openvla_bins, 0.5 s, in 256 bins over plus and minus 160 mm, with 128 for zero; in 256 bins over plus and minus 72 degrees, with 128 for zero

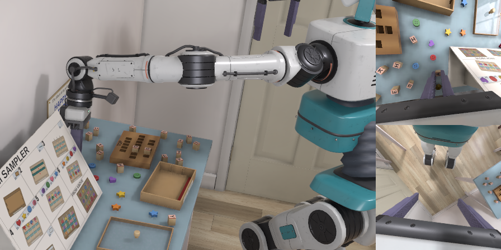R 275 -295 1804, -12 88 45, -80 18 -57, 128. L -294 110 1442, -12 97 21, 3 22 -98, 16. Base. Camera 817, 12 -88 -45

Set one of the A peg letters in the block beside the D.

128 128 128 128 128 128 255 159 93 136 138 94 119 0 128 128 128
